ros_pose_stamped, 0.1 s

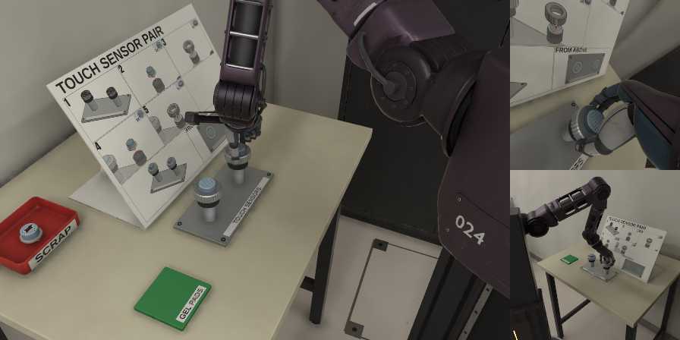R 106 -507 82, 0 0 -100, -62 -78 0, 47, tips 13 9 105, 21 68 106, 5 68 106, -8 33 55, -18 33 50. Base. Camera 497 113 630, -44 -63 -63, -82 57 0
pose: {position: {x: 0.1058, y: -0.5072, z: 0.0818}, orientation: {x: -0.944, y: 0.330, z: 0.000, w: 0.002}}
gripper: {position: 0.0471}
thumb: {thumb_x: 0.0126, thumb_y: 0.0086, thumb_z: 0.1047}
index: {index_x: 0.0206, index_y: 0.0684, index_z: 0.1057}
middle: {middle_x: 0.0049, middle_y: 0.0682, middle_z: 0.1060}
ring: {ring_x: -0.0083, ring_y: 0.0335, ring_z: 0.0554}
little: {little_x: -0.0182, little_y: 0.0331, little_z: 0.0499}
base: {forward: 0.0000, left: 0.0000, turn_left: 0.000}

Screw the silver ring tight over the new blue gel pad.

pose: {position: {x: 0.1064, y: -0.5067, z: 0.0813}, orientation: {x: -0.924, y: 0.383, z: -0.001, w: 0.002}}
gripper: {position: 0.0305}
thumb: {thumb_x: 0.0146, thumb_y: 0.0366, thumb_z: 0.0987}
index: {index_x: 0.0186, index_y: 0.0574, index_z: 0.1037}
middle: {middle_x: 0.0049, middle_y: 0.0572, middle_z: 0.1019}
ring: {ring_x: -0.0083, ring_y: 0.0335, ring_z: 0.0524}
little: {little_x: -0.0172, little_y: 0.0331, little_z: 0.0479}
base: {forward: 0.0000, left: 0.0001, turn_left: 0.000}
